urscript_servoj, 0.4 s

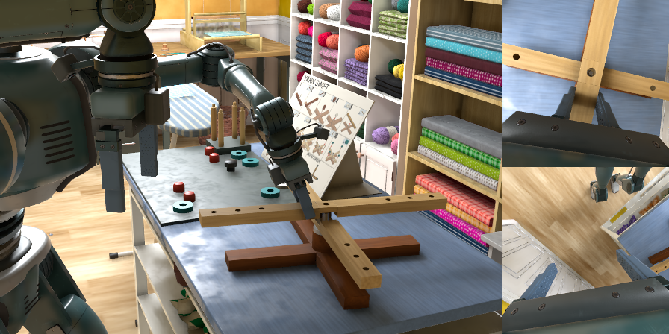R joints -8 126 29 110 -50 93 -147, 353 -325 360, 0 0 -100, 0 100 0, 110. L joints 94 44 -102 104 -109 78 84, 518 212 118, 31 12 -94, 36 -93 0, 36. Torso joints 399. Base. Camera 614 -1028 634, -16 93 -33, 99 17 0
servoj([-0.1383, 2.1968, 0.5038, 1.9161, -0.8794, 1.6248, -2.5698]) # right
rq_move(0) # right
servoj([1.6350, 0.7737, -1.7788, 1.8133, -1.9071, 1.3546, 1.4664]) # left
rq_move(171) # left
set_torso([0.399])
set_base([0.000, 0.000, 0.0000])

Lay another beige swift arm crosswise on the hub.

servoj([-0.1374, 2.1960, 0.5034, 1.9169, -0.8797, 1.6250, -2.5696]) # right
servoj([1.6187, 0.7718, -1.7854, 1.8142, -1.9289, 1.3419, 1.4777]) # left
rq_move(255) # left
